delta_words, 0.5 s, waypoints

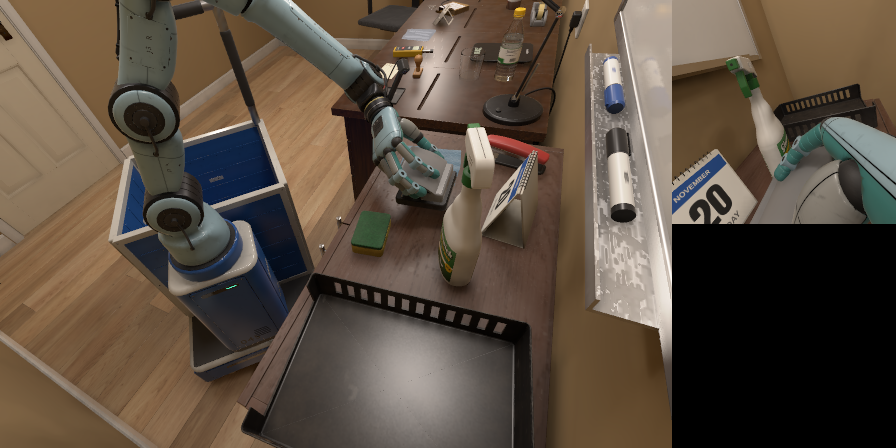R 142 438 532, 72 55 -42, -41 -14 -90, 74, tips 16 13 148, 26 84 148, 3 126 147, -16 117 145, -32 99 132. Camera 1336, -10 74 67, 99 13 0

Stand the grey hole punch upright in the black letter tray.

R left 62 up 29 near 42 ccw 1 tipright 1 close 15t505541491i498493499m503476502r502497500l499504498
